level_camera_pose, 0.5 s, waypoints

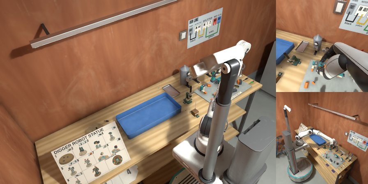R 502 1031 1336, -32 91 -27, -44 11 89, 7, tips 22 46 176, 23 85 178, 9 64 89, -14 61 80, -31 59 72. Base. Camera 1251, -8 65 75, 99 12 0
R625758584468591473456511589007t500500500i500500500m500500500r500500500l500500500 B500500500

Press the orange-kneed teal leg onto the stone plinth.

R596741573465590476466512593000t502520494i503480493l501499500
